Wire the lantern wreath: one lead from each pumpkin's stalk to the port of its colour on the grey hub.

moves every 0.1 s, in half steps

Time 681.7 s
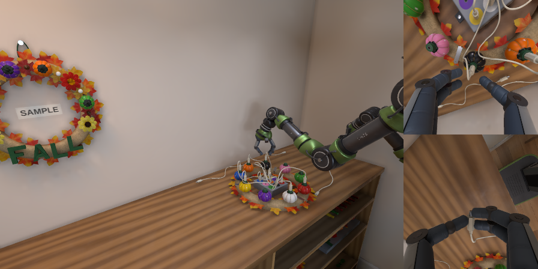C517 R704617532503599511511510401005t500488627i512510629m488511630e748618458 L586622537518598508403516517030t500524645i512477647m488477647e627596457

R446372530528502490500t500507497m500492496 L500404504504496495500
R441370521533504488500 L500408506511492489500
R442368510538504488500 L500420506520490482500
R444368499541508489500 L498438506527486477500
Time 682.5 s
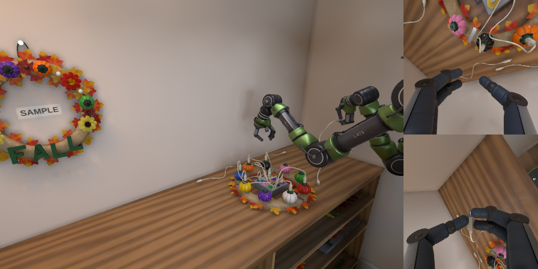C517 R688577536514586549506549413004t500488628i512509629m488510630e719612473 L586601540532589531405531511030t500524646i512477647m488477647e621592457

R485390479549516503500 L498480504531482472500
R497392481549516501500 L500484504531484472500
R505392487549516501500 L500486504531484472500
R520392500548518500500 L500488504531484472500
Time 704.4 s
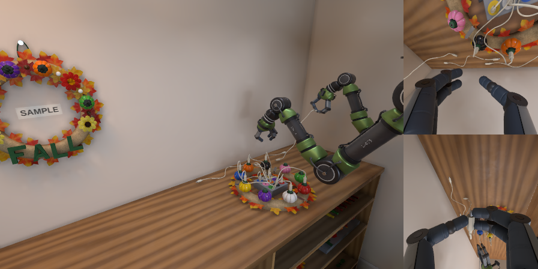C517 R674572574463593499544517412005t500488627i512510629m488511630e722595515 L581597527521581555405531492030t500524645i512477647m488477647e624603444

R503352482511472537500 L513496551517484470500
R510356480518470529500 L513496553515484469500
R520364478526468522500 L513496553515484469500
R537380474530472510500 L513496551515484469500
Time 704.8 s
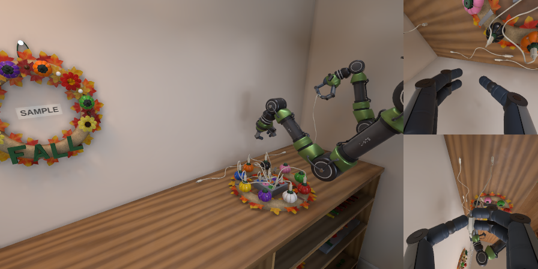C517 R674549571448585500553532421005t500488627i512510629m488511630e724586526 L583596536529572564412547487030t500524645i512477647m488477647e622601446

R553404472532476502500 L514498549517484470500
R568436472528484496500 L513496547516486472500
R571466475519490495500t500507497i500494498m500491495 L512496544514486476500
R556486484 L509496530510490482500
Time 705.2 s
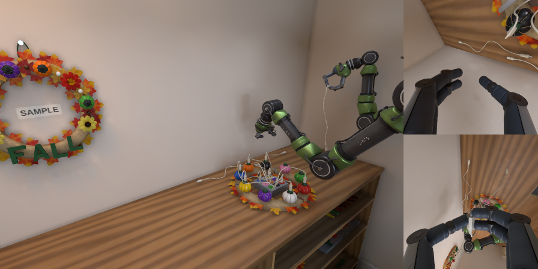C517 R683537568447585507561543433005t500488628i512510629m488511630e729581532 L585596544534561572422561485030t500524645i512477647m488477647e621600447

hold
R513498495
L500500500
hold
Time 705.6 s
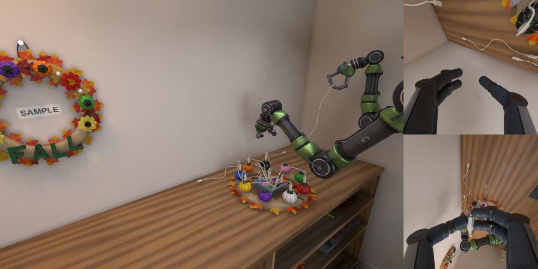C517 R687537567448585508562544435005t500488628i512510630m488510630e731581533 L586596546534558574425564485030t500524645i512477647m488477647e621599448

hold
hold
hold
hold
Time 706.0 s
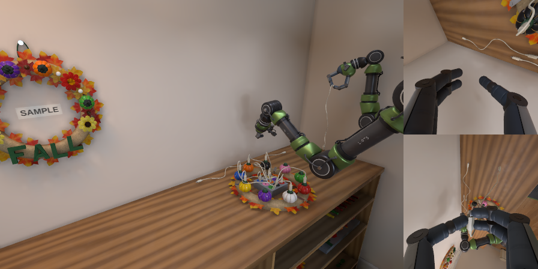C517 R687536567448585508562544435005t500488628i512510630m488510630e731581533 L586596546534558574425564485030t500524645i512477647m488477647e621599448

hold
hold
hold
hold
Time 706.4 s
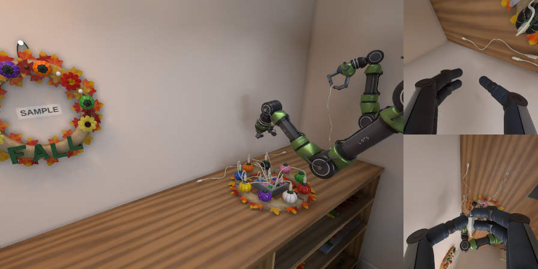C517 R687536567448585508562544435005t500488628i512510630m488510630e731581533 L586596546534558574425564485030t500524645i512477647m488477647e621599448

hold
R499502497
R484518496498500506500
R467540495495502513500
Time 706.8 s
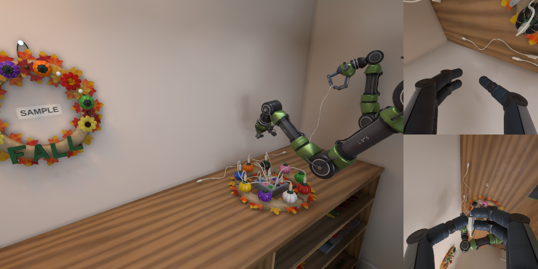C517 R687537567448585508561544435005t500488628i512510630m488510630e731581532 L586596546534558574425564485030t500524645i512477647m488477647e621599448

R450562495492502520500
R440574494488504528500
R431584493487506531500
R427592493484508532500
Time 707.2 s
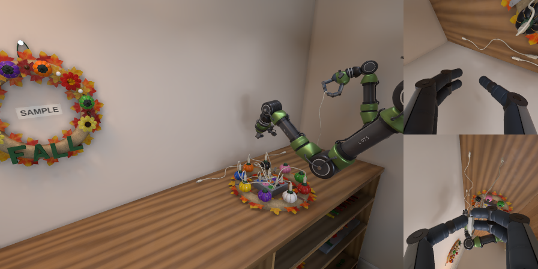C517 R679546566439579505556547432005t500488628i512510630m488510630e731593521 L586596546534558574425564485030t500524645i512477647m488477647e621599448

R423596492487510531500t500509496i500494497
R421598493488512530500
R419600492490514528500
R419600492491516527500
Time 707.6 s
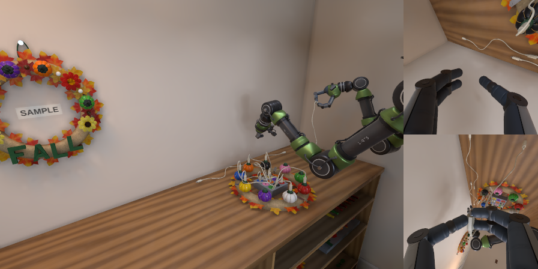C517 R665563566426567503542550424005t500488629i512510630m488511630e731605504 L586596546534558574425564485030t500524645i512477647m488477647e621599448

R418602490493518521500
R418602490495518517500
R418600490498518514500
R417600491501518513500 L503498499501502498500
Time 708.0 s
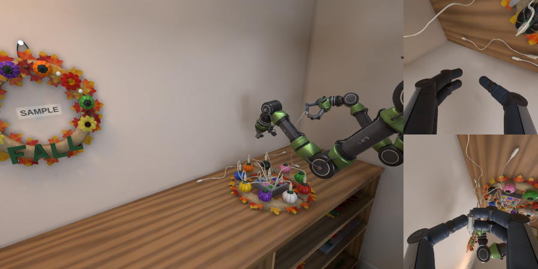C517 R652579565420559508530551419005t500488629i512510630m488511630e732612488 L586596546534558574425564485030t500524645i512477647m488477647e621599448

R417600491504520510500 L515496511506510496500
R416600489508518508500 L529496523509518493500
R416598489510516506500 L546498534515528491500
R418598490511512505500 L561502545518534488500
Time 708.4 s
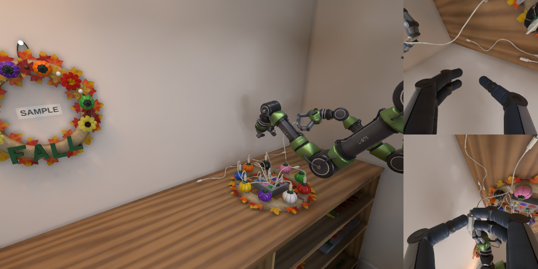C517 R638594564418555517519554418005t500488629i512510630m488511630e733615478 L590596549542554573426567493030t500524645i512477647m488477647e621599449

R420596490514510504500 L576510551519538486500
R421594491516506502500 L588520554519536486500
R426588491516502502500 L593536547515530489500
R435578490516500502500 L589548537512520492500
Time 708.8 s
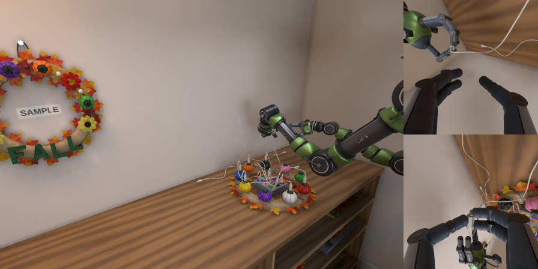C517 R626609563418552525515561422005t500488629i512510630m488511630e732615475 L602598557559544568431572514030t500524645i512477647m488477647e623598451

R456554492513498501500 L566540523508512497500
R476528494 L539524510
R491510496
hold
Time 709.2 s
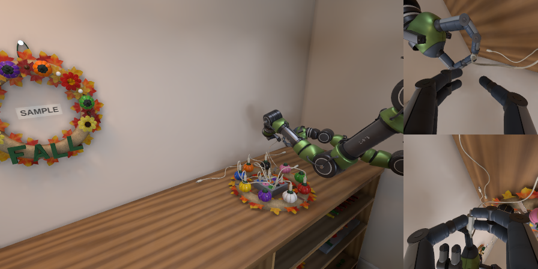C517 R620616562418550527515565425005t500488629i512510630m488511630e730615475 L610604560563541566433572519030t500524645i512477647m488477647e626600450

hold
hold
hold
hold
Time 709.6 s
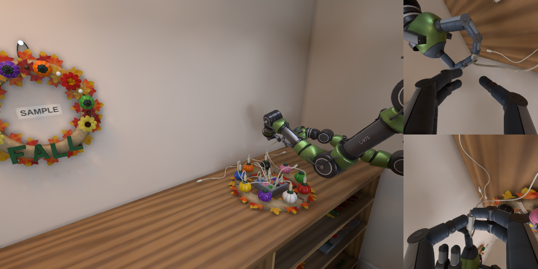C517 R620616562418550527515565425005t500488629i512510630m488511630e730615475 L611604560563541566433572520030t500524645i512477647m488477647e626600450

hold
L516516492494506504500t500499500i500502500m500502500
L528532486491510507500t500497499i500503499m500503499
L532538485489512506500t500489496i500509497m500510497
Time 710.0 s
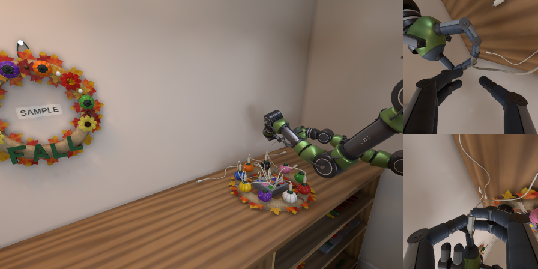C517 R620616562418550527515565425005t500488629i512510630m488511630e730615475 L612606560564543564433571519028t500523645i512478647m488478647e627600450

L526528489491508505500t500498499i500502499m500503499
L516516494t500490497i500508498m500508498
Lt500503503i500498502m500498502
L503502497t500495499i500504499m500504499
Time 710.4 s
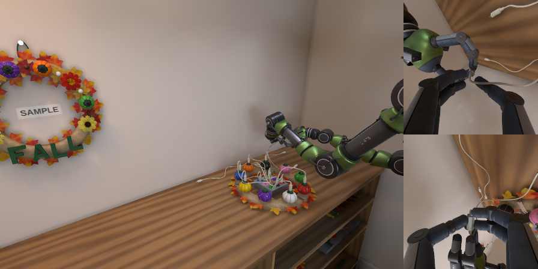C517 R620616562418550527515565425005t500488629i512510630m488511630e730615475 L615609559565547560432571519014t500515643i512484645m488485645e628601449

Lt500505502i500497501m500496501
Li500497501m500497501
hold
Lt500502501i500498501
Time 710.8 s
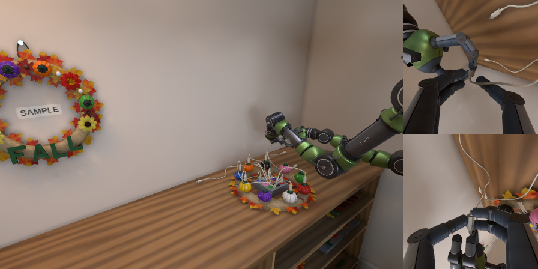C517 R620616562418550527515565425005t500488629i512510630m488511630e730615475 L615610558565547560432571519021t500519645i512481646m488481646e628601449

hold
hold
Lt500495500i500505500m500505500
L503498497502502501500
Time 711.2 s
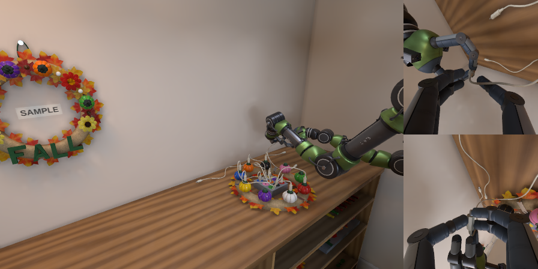C517 R620616562418550527515565425005t500488629i512510630m488511630e730615475 L615610559565547560432571519022t500520645i512481647m488481647e628601449

Lt500495500i500505500m500505500
Rt500509494m500492496 Lt500495500i500505500m500505500
L501498498t500495500i500505500m500505500
Lt500495500i500505500m500505500
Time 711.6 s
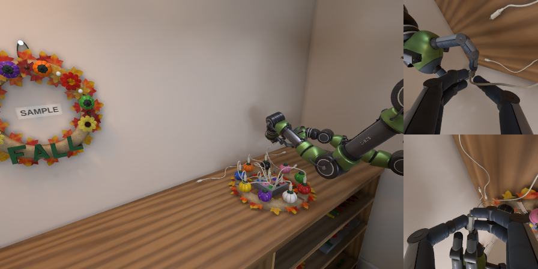C517 R620616562418550527515565425005t500488628i512510630m488511630e730615475 L616610558565546560432570520009t500513645i512487647m488487647e628601449

Lt500495500i500505500m500506500
Lt500495500i500505500m500506500
Lt500495500i500501500m500506500
Lt500500499m500506500
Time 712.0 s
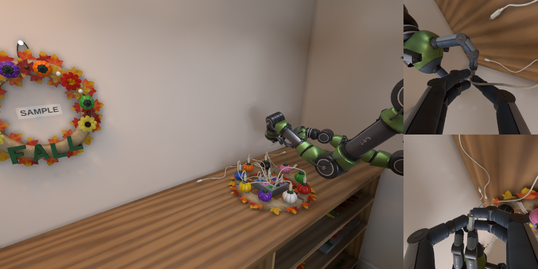C517 R620616562418550527515565425005t500488628i512510630m488511630e730615475 L615610558566546560432570520000t500508646i512491647m488494647e628601449

Lt500498499i500503499m500501499
Lt500489495i500511496m500508496
Lt500479489i500519492m500514492
Lt500474484i500523488m500519489
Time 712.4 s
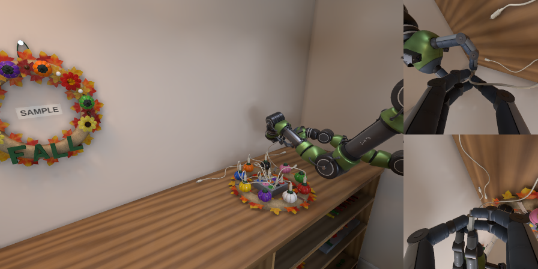C517 R620616562418550527515565425005t500488628i512510630m488511630e730615475 L615610558565546560432570520000t500506645i512492647m488499645e628601449

hold
hold
hold
hold
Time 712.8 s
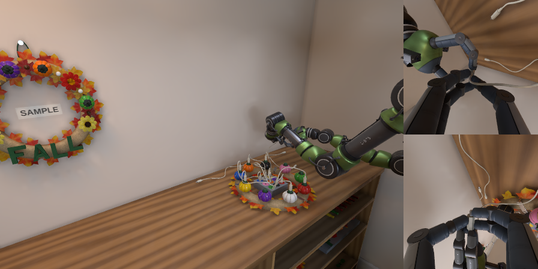C517 R620616562418550527515565425005t500488628i512510630m488511630e730615475 L615610558565547560432570520000t500505644i512492647m488502644e628601449

hold
L503498497500500500500
hold
hold
Lt500479487i500520490m500511493
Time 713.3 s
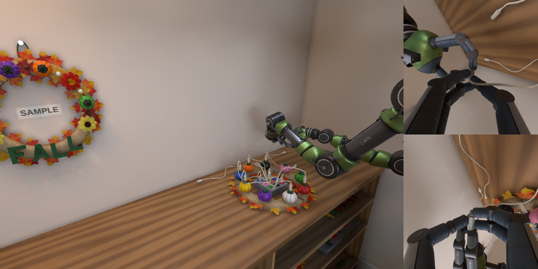C517 R620616562418550527515565425005t500489628i512510630m488511630e730615475 L615610558565547560432570520000t500505644i512492647m488502644e628601449

Rt500508496i500493496m500491495 L501498498500500500500t500493495i500508495m500499498
L502498496t500507500i500496499m500486502
Lt500511501i500493499m500484502
Lt500513502i500492500m500486503
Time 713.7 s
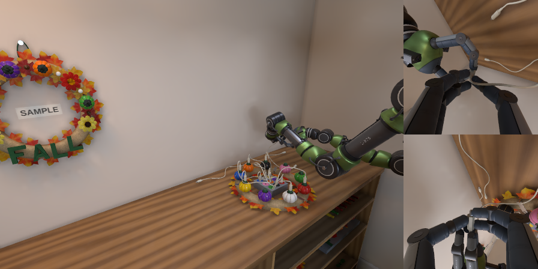C517 R620616562418550527515565425005t500488628i512510630m488511630e730615475 L616610558565547560432570520003t500510644i512489646m488492645e628601449

hold
Lt500503501i500498501
Lm500499500
Lt500499500
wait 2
L503500499497498501500t500494500i500506500m500505500
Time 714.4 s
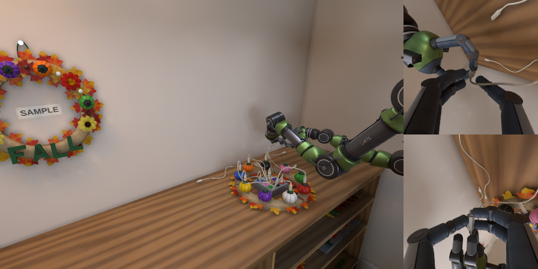C517 R620616562418550527515565425005t500488628i512510630m488511630e730615475 L615610558565547560432570520017t500518646i512484647m488484647e628601449

hold
Lt500494500i500506500m500505500
L501498498500500500500t500494500i500506500m500505500
L501498498t500494500i500506500m500505500
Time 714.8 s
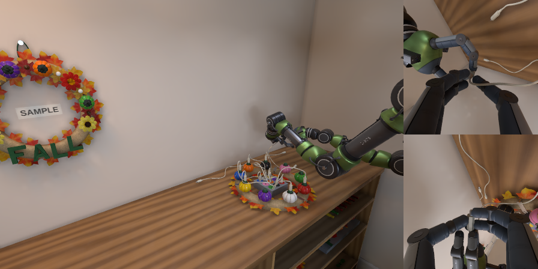C517 R620616562418550527515565425005t500488628i512510630m488511630e730615475 L616610558564548560431570518004t500511646i512490647m488490647e628601449

Lt500494500i500504500m500505500
Lt500498500i500501499m500505500
Lm500505500
Lt500500499m500506500
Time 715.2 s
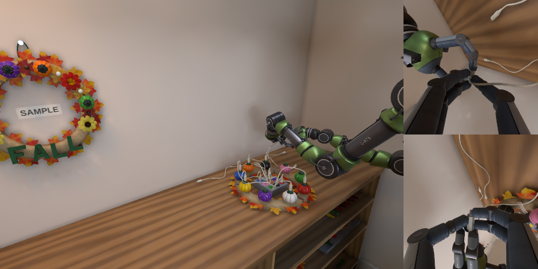C517 R620616562418550527515565425005t500488628i512510629m488511630e730615475 L615610558565547560431570519000t500508647i512491648m488495647e628601449

Lt500492497i500508497m500504498
Lt500482491i500516493m500510494
Lt500474485i500522489m500516490
Ri500494498m500490494 Lt500474483i500524487m500517489
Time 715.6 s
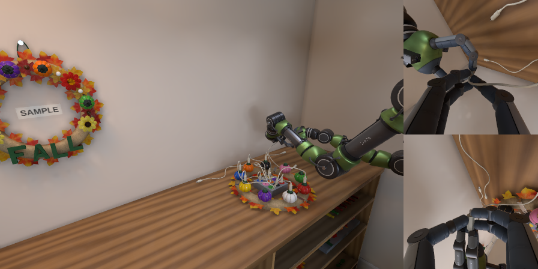C517 R620616562418550527515565425005t500488628i512509629m488511630e730615475 L615610558565547560431570519000t500506645i512491647m488499645e628601449

Li500524488
Lm500514491
Lm500514492
hold
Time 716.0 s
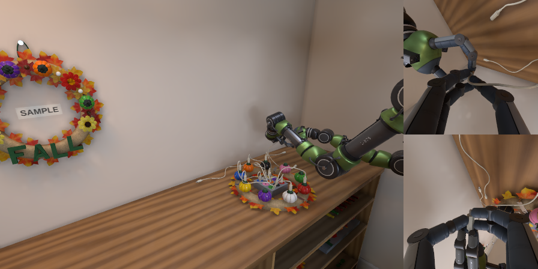C517 R620616562418550527515565425005t500488628i512509629m488510630e730615475 L615610558564548560431570518000t500505644i512491648m488501644e628601449

hold
hold
hold
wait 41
Ri500495499m500490493
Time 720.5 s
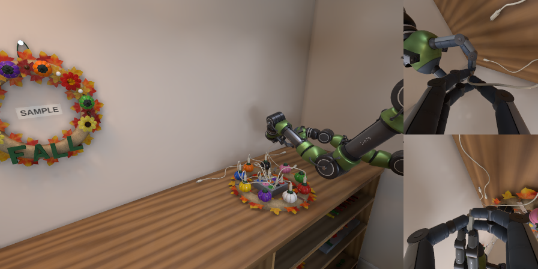C517 R620616562418550527515565425005t500488628i512509629m488510630e730615475 L615610558564548560431570518000t500504644i512491648m488501644e628601449

hold
hold
hold
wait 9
Rt500505498i500497499m500494497
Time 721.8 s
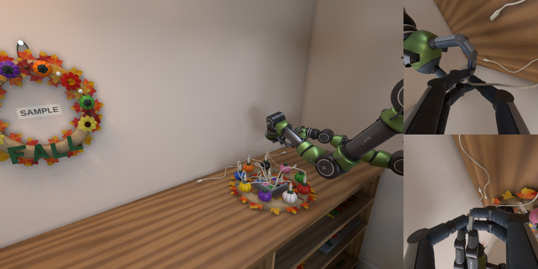C517 R620616562418550527515565425004t500488628i512509630m488510630e730615475 L615610558564548560431570518000t500504644i512491648m488502644e628601449

Rt500501500i500499500m500499500
Rt500499500i500501500m500501500
Rt500498500i500503500m500502500
Rt500497499i500504500m500503499
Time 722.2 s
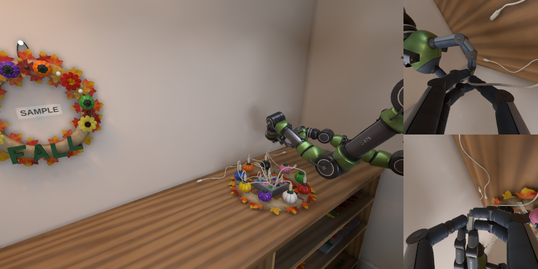C517 R620616562418550527515565425008t500487629i512511630m488512630e730615475 L615610558564548560431570518000t500504644i512491648m488502644e628601449

Rt500494500i500508500m500507500
Rt500493500i500507500m500507500
Rt500494501
Rt500498501i500502501 Lt500477486i500524488m500513493
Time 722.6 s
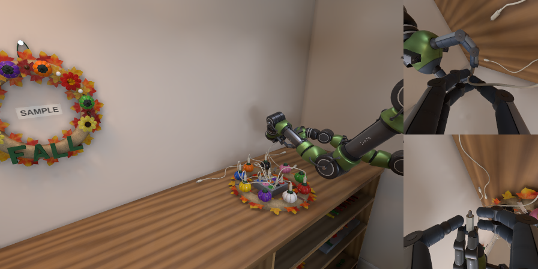C517 R620616562418550527515565425022t500480629i512518630m488518630e730615475 L616610558565547560431570519000t500504644i512490648m488502644e628601449

Rm500501501 Lt500482491i500519491m500508496
Lt500488494i500515494m500504498
Rt500501500 Lt500489495i500514494m500503498
R512496496
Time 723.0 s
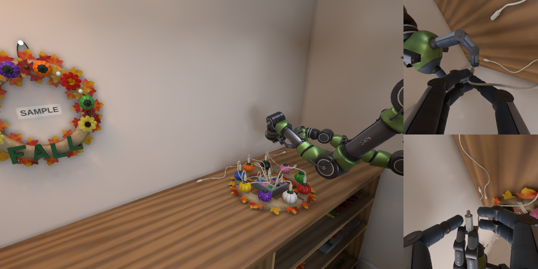C517 R620616562418550527515565425023t500479629i512519631m488520631e730615475 L615610558565547560431570519000t500504644i512491648m488500645e628601449

R538490488
R563488479499500497500 L496498488499500502500
R576492464496500488500 L480494464496502509500
R571502454495498476500 L465490433492504518500
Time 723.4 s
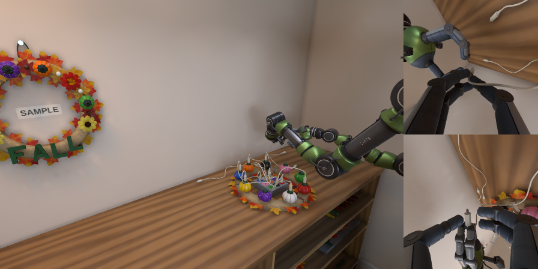C517 R627615560419552527516564425022t500480629i512519631m488520631e735616471 L615610557564548559431570518000t500504644i512491648m488499645e628601449

R557510452490498466500 L449490409487506527500
R543514455489496459500 L442492394482506534500
R529516460488496456500 L440498384476504536500t500487493i500516493m500507497
R524520464489496454500 L440500380471502538500t500484492i500518492m500509496
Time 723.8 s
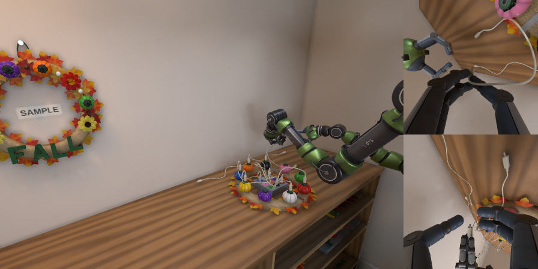C517 R635618553430568522529556422022t500480629i512519631m488520631e737617469 L606609542557563553421559515000t500504644i512491648m488499645e628604444

R518522466489498454500 L440504378469500537500t500482489i500520490m500511494
R516522468487498453500 L440506378467498538500t500479488i500522489m500513493
R514524467487498453500 L442510379464496535500t500477486i500524488m500514492
R511526468487496453500 L442514379462494534500t500476485i500525487m500515492
